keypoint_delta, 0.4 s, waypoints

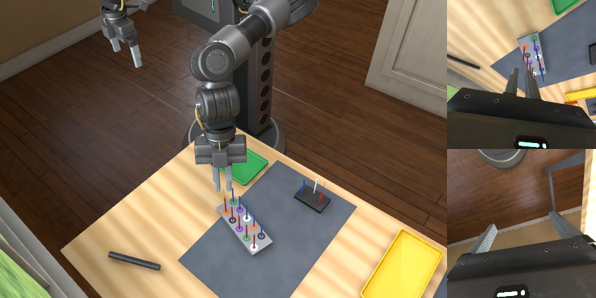R -327 618 954, 0 100 0, 68 0 -73, 110. L -38 686 504, 0 95 -31, 100 0 0, 15. Camera 812, -4 74 67, 100 5 0

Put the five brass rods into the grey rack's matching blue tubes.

R500500500 L501527500494501500503501500
